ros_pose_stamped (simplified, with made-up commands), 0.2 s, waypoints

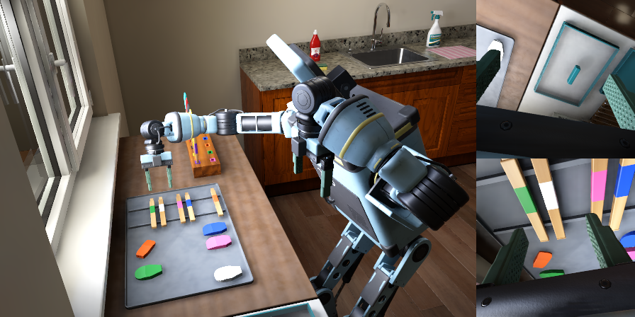R 611 -378 104, 8 39 -92, -99 14 -3, 62. L 353 238 385, 0 0 -100, 0 100 0, 110. Base. Camera 814 972 903, -32 -83 -47, -92 38 -6
right_pose: {position: {x: 0.6109, y: -0.3782, z: 0.1035}, orientation: {x: -0.644, y: 0.738, z: 0.120, w: 0.162}}
right_gripper: {position: 0.0623}
left_pose: {position: {x: 0.3534, y: 0.2383, z: 0.3854}, orientation: {x: 0.000, y: 1.000, z: 0.001, w: 0.001}}
left_gripper: {position: 0.1100}
base: {forward: 0.0000, left: 0.0000, turn_left: 0.000}

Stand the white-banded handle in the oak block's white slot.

right_pose: {position: {x: 0.6180, y: -0.3693, z: 0.0707}, orientation: {x: -0.625, y: 0.742, z: 0.158, w: 0.183}}
left_pose: {position: {x: 0.3533, y: 0.2384, z: 0.3854}, orientation: {x: 0.000, y: 1.000, z: 0.001, w: 0.000}}
base: {forward: 0.0000, left: 0.0001, turn_left: 0.000}
